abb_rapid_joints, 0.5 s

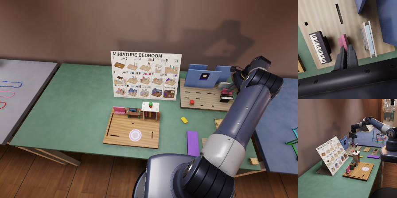R joints 32 80 26 13 82 55, 625 -301 78, 0 26 -97, 100 0 0, 5. Torso joints 573. Base. Head 5 55. Camera 14 159 787, 57 5 -82, 10 -100 0
MoveAbsJ [32.5,80.4,26.0,12.8,81.8,54.9], vmax, fine, tool0;
g_MoveTo 4.9;
Set_torso [572.7];
Set_base [0.0,0.0,0.0];
Set_head [5.5,55.2];

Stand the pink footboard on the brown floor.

MoveAbsJ [32.5,79.2,26.2,12.7,82.8,55.1], vmax, fine, tool0;
g_MoveTo 0.1;
